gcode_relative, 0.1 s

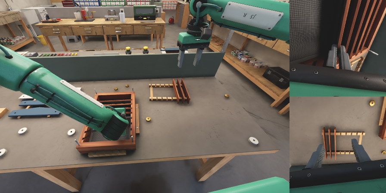R 582 -285 296, 0 -1 -100, 1 100 -1, 62. L 523 27 55, 70 -7 -72, 71 -7 70, 6. Base. Head -10 42. Camera 138 -16 542, 73 -13 -67, -17 -98 0

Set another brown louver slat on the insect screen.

T2 G91 G1 X0.1 Y-0.5 Z-0.2 A0.0 B0.0 C0.0 S19.8
